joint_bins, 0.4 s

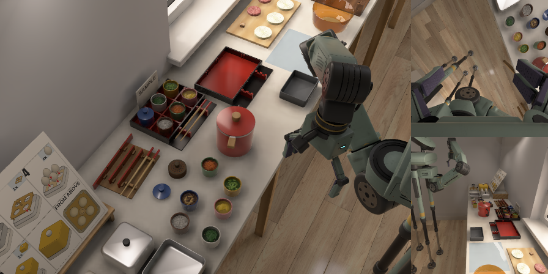R joints 31 118 -31 115 -35 112 50, 376 171 416, 0 14 -99, 91 -42 -6, 120. Torso joints 604. Base. Camera 276 755 1247, 32 -52 -79, -84 -54 1

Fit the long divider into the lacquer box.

128 129 127 128 128 128 128 255 128 166 69 128
